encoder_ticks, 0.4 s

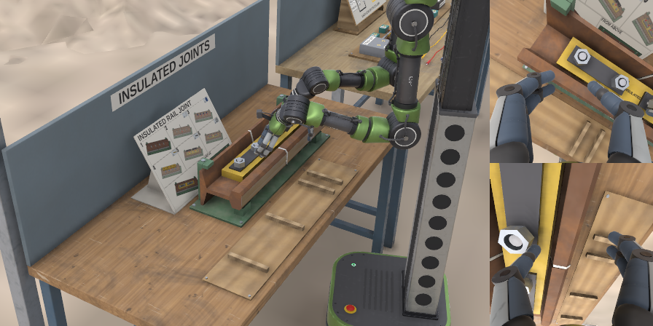R joints -37 -6 108 -25 -70 -140, 424 -15 139, 0 0 -100, -100 2 0, 102, tips 0 -57 147, 12 62 147, -12 62 146. L joints 10 -10 118 45 -82 80, 509 209 208, 51 1 -86, 12 -99 5, 49, tips 0 34 145, 12 -33 146, -12 -32 146. Torso joints 768. Base. Camera 203 2179 1415, 15 -83 -54, -98 -18 0
1627,1982,3276,1765,1246,452,102,0,-57,147,12,62,147,-12,62,146,2161,1938,3386,2556,1115,2961,49,0,34,145,12,-33,146,-12,-32,146,768,0,0,2048

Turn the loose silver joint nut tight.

1709,1994,3264,1813,1281,371,112,0,-67,144,12,63,147,-12,63,146,2160,1935,3389,2556,1116,2962,50,0,34,145,12,-33,146,-12,-32,146,768,0,0,2048
